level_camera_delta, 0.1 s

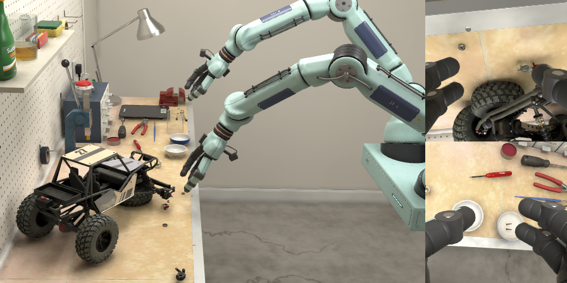R -48 613 2104, -63 77 11, -6 -18 98, 45, tips 0 -35 177, 15 33 178, -15 33 178. L -40 785 1699, -52 85 -6, 5 -4 -100, 78, tips 0 51 177, 15 -49 178, -15 -49 178. Camera 860, 2 36 93, 100 -4 0

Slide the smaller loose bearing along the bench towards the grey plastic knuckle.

R519537501497500485501t500500500i500500500m500500500 L498513501500500500499t500500500i500500500m500500500
